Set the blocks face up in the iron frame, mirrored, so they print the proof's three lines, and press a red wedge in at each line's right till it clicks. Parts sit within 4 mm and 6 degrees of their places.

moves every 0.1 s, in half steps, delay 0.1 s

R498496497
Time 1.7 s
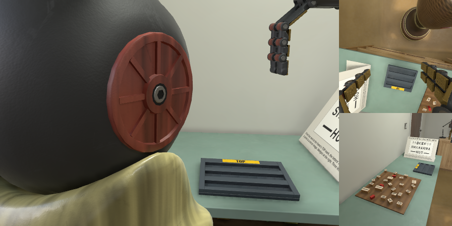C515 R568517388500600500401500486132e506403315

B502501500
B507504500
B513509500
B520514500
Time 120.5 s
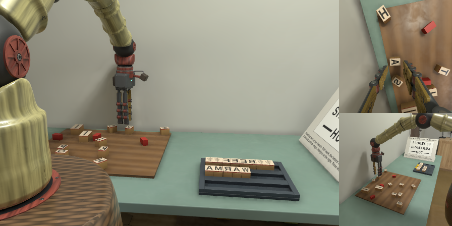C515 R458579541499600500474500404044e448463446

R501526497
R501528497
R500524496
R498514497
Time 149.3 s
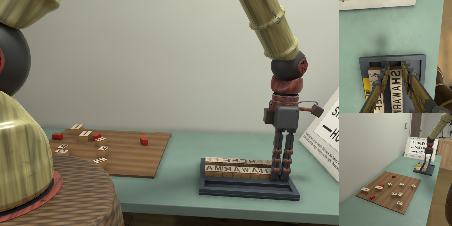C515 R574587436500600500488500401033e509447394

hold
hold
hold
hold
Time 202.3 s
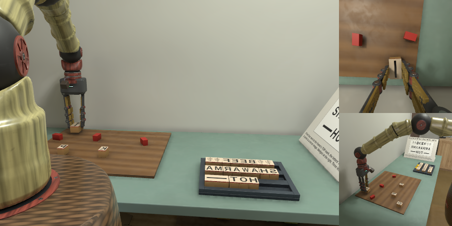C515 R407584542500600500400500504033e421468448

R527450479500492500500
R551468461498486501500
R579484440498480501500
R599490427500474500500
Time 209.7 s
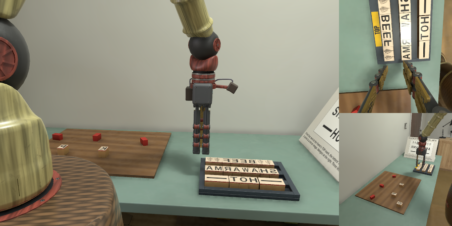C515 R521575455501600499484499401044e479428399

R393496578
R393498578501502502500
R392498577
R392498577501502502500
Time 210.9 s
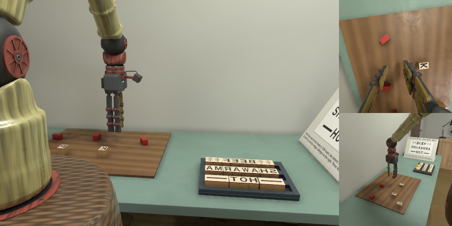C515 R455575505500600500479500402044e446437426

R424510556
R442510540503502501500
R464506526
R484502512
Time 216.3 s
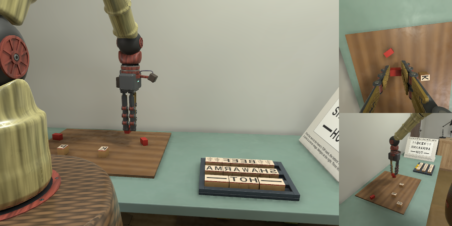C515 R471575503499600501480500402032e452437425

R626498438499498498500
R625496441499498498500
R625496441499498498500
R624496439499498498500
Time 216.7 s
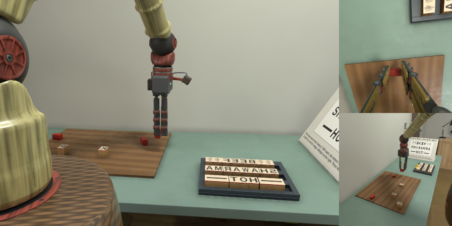C515 R498575490499600500482500402032e466435418

R624498439499498498500
R625496441499498498500
R625496441499496498500
R625496441
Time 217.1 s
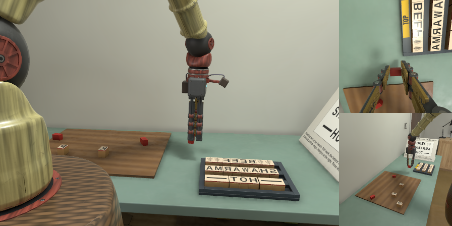C515 R525575477498600500484500401032e480436412

R624498439
R627498440501498497500
R625500441
R624502442501498497500
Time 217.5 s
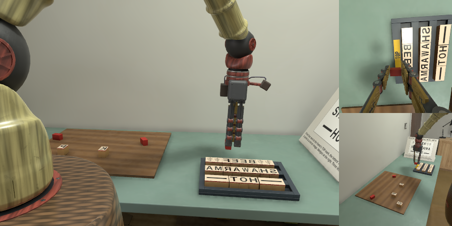C515 R553575464498600500485500401032e493440406

R614506445498498497500
R600508453
R576508463499498498500
R554506473
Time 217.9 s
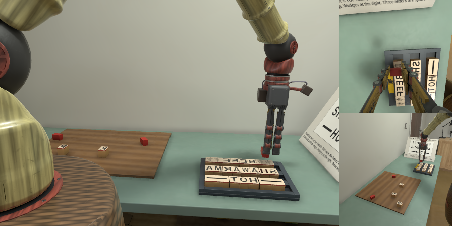C515 R574577454499600500486500401032e506447401

R530502485
R512500493
hold
hold
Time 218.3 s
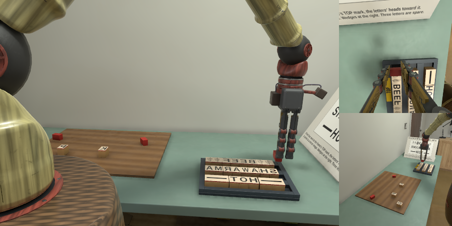C515 R582578451499600500487500401032e511451400

hold
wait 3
R496496498
hold
hold
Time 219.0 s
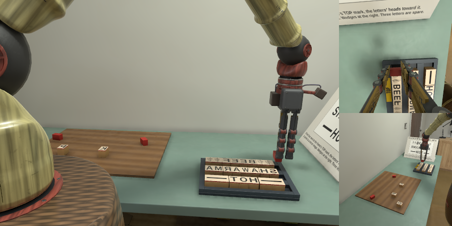C515 R582578451499600500487500401032e511451400

hold
R498506497
R498514497
R496518498
R496516498502500499500
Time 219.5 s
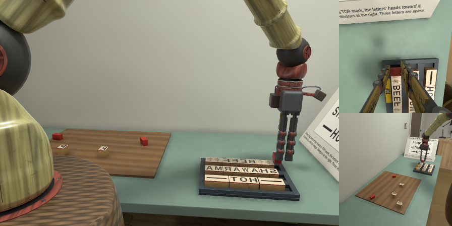C515 R582580450499600500487499401032e511452400

R496516498
R496514498
R499510498
R499508498
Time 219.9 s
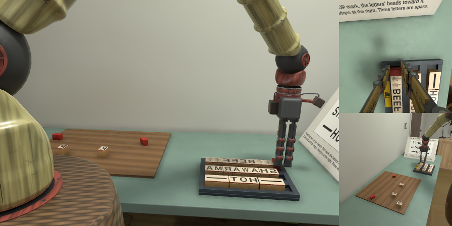C515 R581585450499600500487500401032e512454401

R499504498
hold
hold
hold
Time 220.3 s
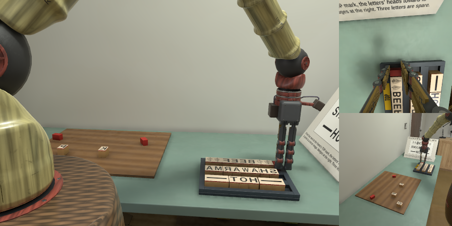C515 R582586450500600500487500401032e513455401

hold
R498502497
R498510497
R499512498
R499516498
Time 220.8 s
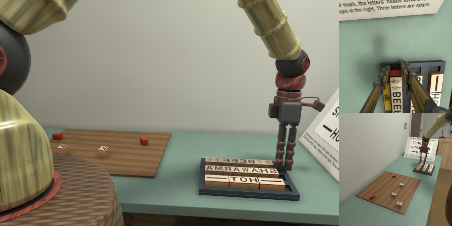C515 R582587450500600500487500401032e513455401

hold
hold
R496510498
R496504498
hold
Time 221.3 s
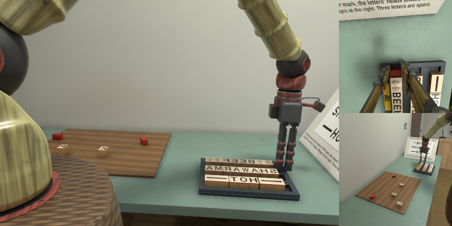C515 R582587450499600500487500401032e514456401

hold
R496500498
R496496498
hold
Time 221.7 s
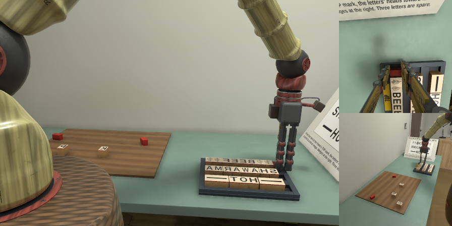C515 R582587450499600500487500401032e513456401

R496494498
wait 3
R496496498
R496498498
hold
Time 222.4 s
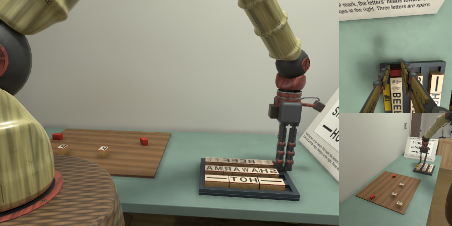C515 R582587450500600500487500401032e513455401

R496500498500500500512
hold
hold
hold
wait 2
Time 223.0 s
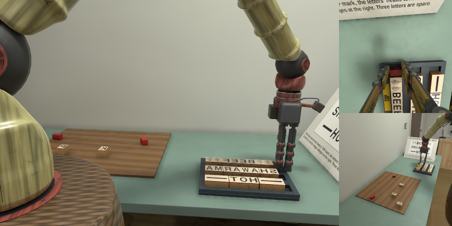C515 R581588450499600500487500401038e513456401

hold
hold
hold
R499484498
R497470499
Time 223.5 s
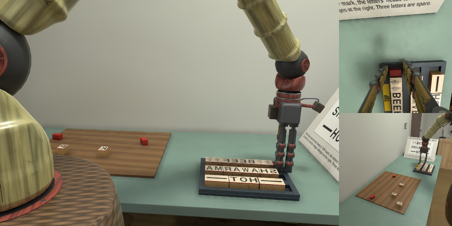C515 R581587450499600500487500401044e513455401

R490452503
R476444510500496500500
R447450528500492500500
R416466546500488500500
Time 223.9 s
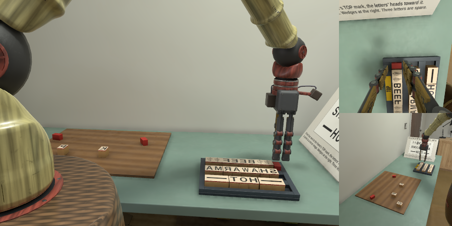C515 R578578452500600500489500401044e510450400

R394484557498484501500
R387492561498482501500
R386496562500484500500
R387496563501484502500
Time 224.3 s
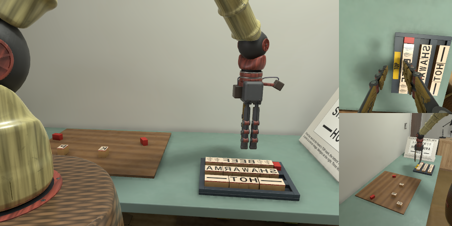C515 R559575463500600499499499400044e498443406

R386496562501482502500
R386496562501482502500
R386496562501484502500
R386496562501484502500
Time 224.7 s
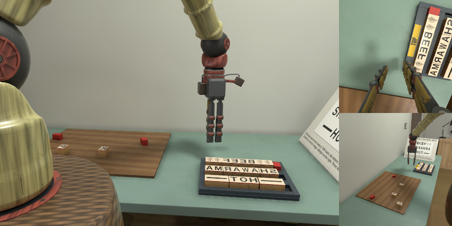C515 R535575478501600500512500401044e486440412

R387496563501482502500
R387496563501482502500
R386500562501484502500
R387502561501484502500
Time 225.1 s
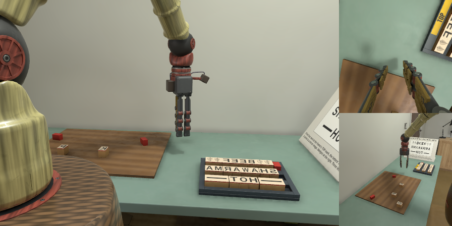C515 R507575494500600499526499403044e473439420

R395504558501484502500
R407508551501486502500
R430510538501490502500
R450508525503492501500
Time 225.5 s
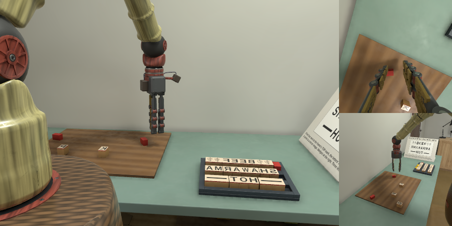C515 R486577506500600499536499407044e463442427

R472502512
R487498505501498502500
hold
R497498499
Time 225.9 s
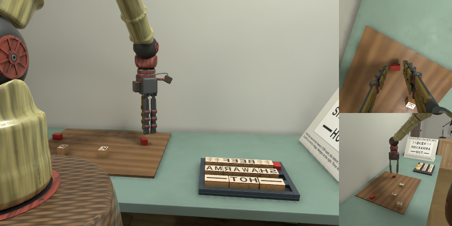C515 R481579509500600499539500408044e459444429

hold
hold
R498508497
R500524496
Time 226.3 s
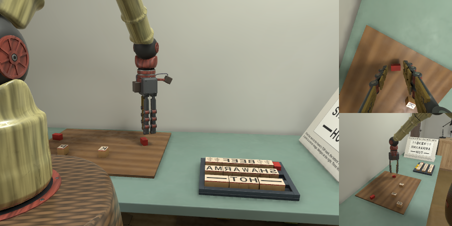C515 R481579509500600500539500408044e459444429

R500532496
R499530498
R499520498
R499508498
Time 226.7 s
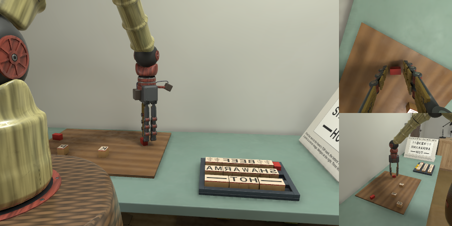C515 R481586509499600499539499408044e460448432

R499500498
R498498497
R498496497500502500480
hold
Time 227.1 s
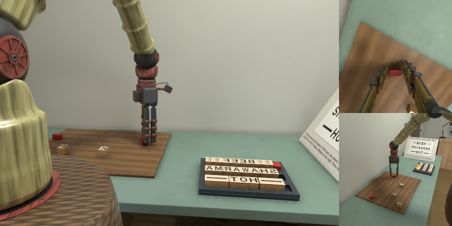C515 R481587509500600500539500408044e460449432

R499496498502500499500
Re501504513
hold
hold
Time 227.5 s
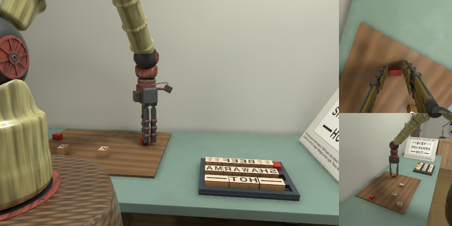C515 R481587509500600500538500408043e460448432

hold
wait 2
R498496497500500500491
hold
R499496498
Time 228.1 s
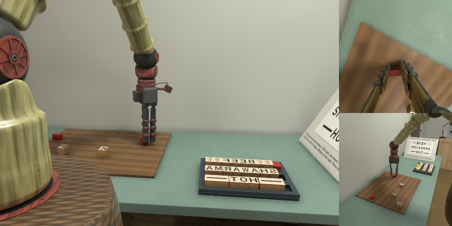C515 R481587509500600500538500408032e460448432

hold
hold
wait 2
R498484497
R498472497
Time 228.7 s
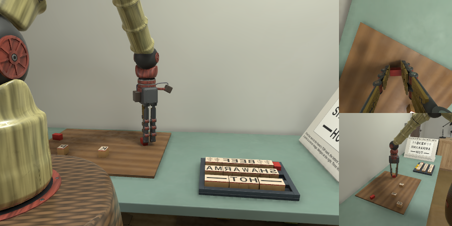C515 R481587509500600500538500408032e460448432

R499452498
R505442493
R524448481500504500500
R545468462498508501500
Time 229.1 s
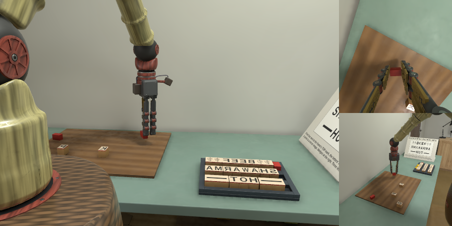C515 R481579508500600500538500408032e459443429

R575484445498512501500
R594492431500514500500
R603496422500514500500
R603496419499516498500
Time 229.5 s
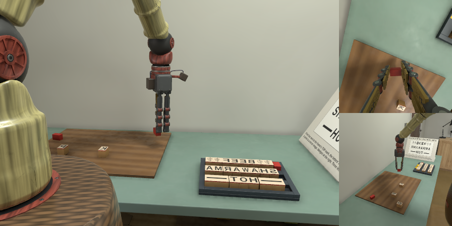C515 R493575500499600500532500405032e467438422

R602496420499516498500
R603496422499516498500
R603496422499516498500
R604498421499516498500
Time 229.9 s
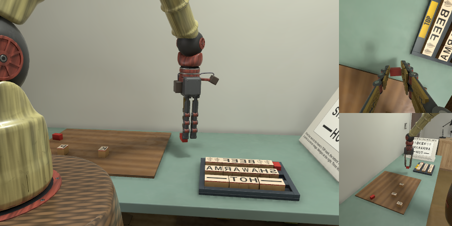C515 R519575481499600501519501402032e478436413

R604498421499516498500
R603496422499516498500
R603496422499516498500
R603498422499516498500
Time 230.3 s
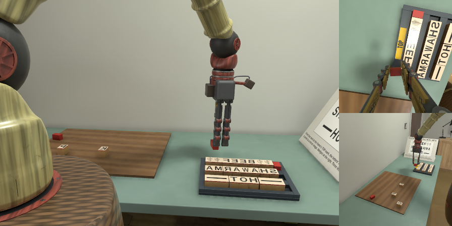C515 R541575464499600501508501400032e489436405

R603500422499516498500
R602502425499514498500
R595504429499514498500
R583508436499512498500
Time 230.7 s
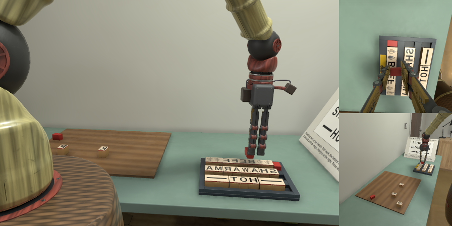C515 R564575448499600501496501400032e501439397

R564508451498510497500
R545506467498508497500
R524502481
R508500491
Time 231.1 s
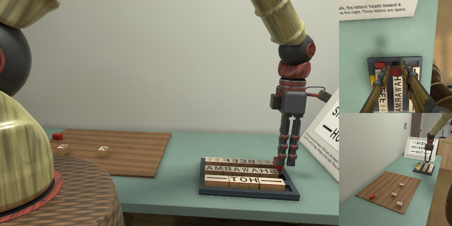C515 R579578437499600500488500401032e509444393

hold
hold
R499496498
hold
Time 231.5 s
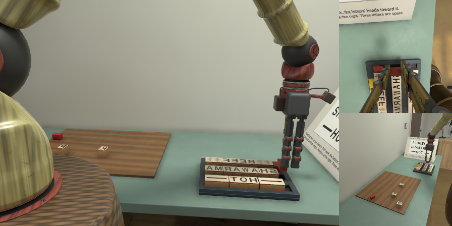C515 R580578436500600499488499401032e510444392

R499498498
R498506497
R496514498500502500500
R496518498
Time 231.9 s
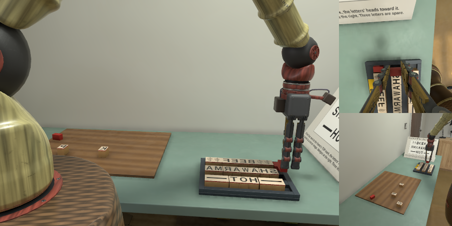C515 R580579436500600499488499401032e510445392

R497516499502500499500
R496514498
R496514498
R498512497
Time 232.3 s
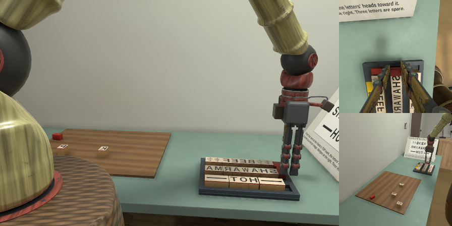C515 R580584436500600500487500401032e511447393

R499510498
R499504498
hold
hold
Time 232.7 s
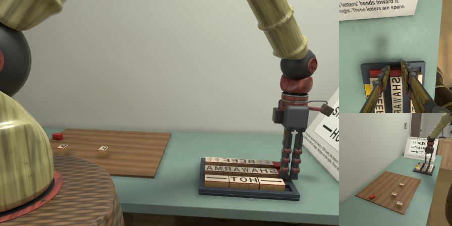C515 R580586436500600500487500401032e512449394

R499502498
R499510498
R499512498
R498516497
R498518497
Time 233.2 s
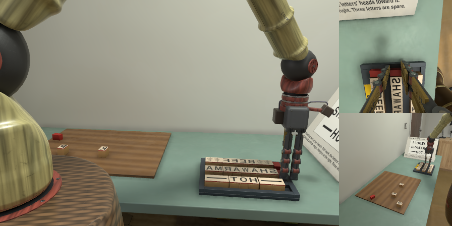C515 R580587436500600500487500401032e513449394

R499514498
R497510499
R497504499
hold
